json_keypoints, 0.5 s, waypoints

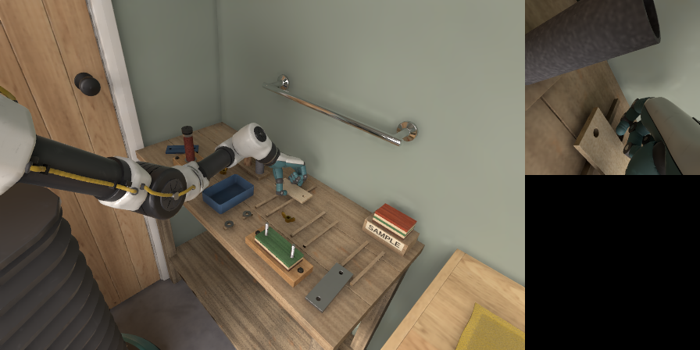R 600 -434 10, -21 -42 -88, 89 -47 1, 33, tips 16 13 110, 16 80 111, 6 43 74, -10 40 66, -21 39 59. Base. Camera -97 -553 572, 77 24 -59, 33 -94 4
{"arm": {"points": [625.0, -384.0, 116.1, 576.2, -421.7, 9.7, 623.3, -446.5, 10.2], "thumb": [15.8, 13.4, 109.6], "index": [15.7, 80.0, 110.6], "middle": [6.2, 43.4, 74.3], "ring": [-9.6, 40.4, 65.7], "little": [-21.2, 39.1, 59.2]}, "base": [0.0, 0.0, 0.000]}

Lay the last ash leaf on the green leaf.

{"arm": {"points": [624.8, -384.2, 116.0, 585.7, -427.0, 9.8, 613.5, -441.6, 10.1], "thumb": [16.1, 22.7, 105.7], "index": [17.3, 70.1, 106.5], "middle": [6.2, 43.4, 71.3], "ring": [-9.6, 40.4, 62.5], "little": [-21.2, 39.1, 57.2]}}
